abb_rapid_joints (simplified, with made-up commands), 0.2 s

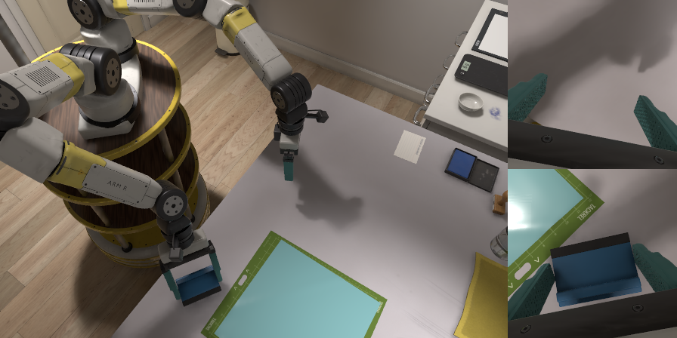R joints -70 -48 -127 123 -119 41 -73, 263 -664 799, 10 -46 -88, -98 -21 0, 99. L joints -36 75 30 50 139 -66 43, 579 -376 854, 8 -4 -100, -37 -93 1, 110. Camera 351 -961 1699, 11 56 -82, 98 -20 -1
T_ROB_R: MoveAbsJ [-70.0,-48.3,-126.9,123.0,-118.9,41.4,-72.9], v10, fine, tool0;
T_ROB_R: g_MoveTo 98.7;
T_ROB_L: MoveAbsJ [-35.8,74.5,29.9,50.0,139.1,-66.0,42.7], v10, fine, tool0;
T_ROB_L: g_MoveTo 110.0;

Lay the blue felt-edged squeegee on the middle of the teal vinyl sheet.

T_ROB_R: MoveAbsJ [-74.6,-48.3,-127.0,116.3,-111.7,38.9,-82.0], v300, fine, tool0;
T_ROB_R: g_MoveTo 88.8;
T_ROB_L: MoveAbsJ [-35.8,74.6,29.9,49.8,139.1,-66.1,42.7], v10, fine, tool0;
